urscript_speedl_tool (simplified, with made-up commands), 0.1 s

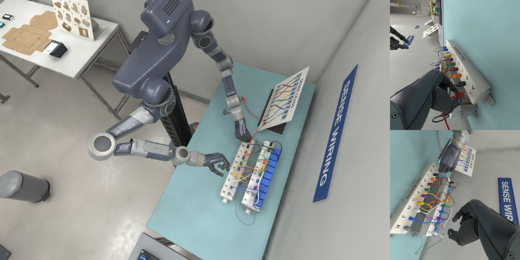R 20 977 256, 49 67 -56, 74 1 67, 9, tips 15 30 124, 15 65 125, 6 43 74, -10 40 66, -21 39 60. L 176 1137 478, 68 65 -32, 44 -1 90, 2, tips 16 -35 124, 16 -58 126, 7 -45 63, -10 -43 55, -22 -42 51. Base. Camera 1222, -11 89 44, 99 12 0

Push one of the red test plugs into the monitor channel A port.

right: speedl(in_tool([0.000, 0.000, 0.000, 0.00, 0.00, 0.00]), a=5)
right: rq_move(230)
right: set_thumb([0.000, 0.000, 0.000])
right: set_index([0.000, 0.000, 0.000])
right: set_middle([0.000, 0.000, 0.000])
right: set_ring([0.000, 0.000, 0.000])
right: set_little([0.000, 0.000, 0.000])
left: speedl(in_tool([0.000, 0.000, 0.000, 0.00, 0.00, 0.00]), a=5)
left: rq_move(255)
left: set_thumb([0.000, 0.000, 0.000])
left: set_index([0.000, 0.000, 0.000])
left: set_middle([0.000, 0.000, 0.000])
left: set_ring([0.000, 0.000, 0.000])
left: set_little([0.000, 0.000, 0.000])
set_base([0.000, 0.000, 0.00])
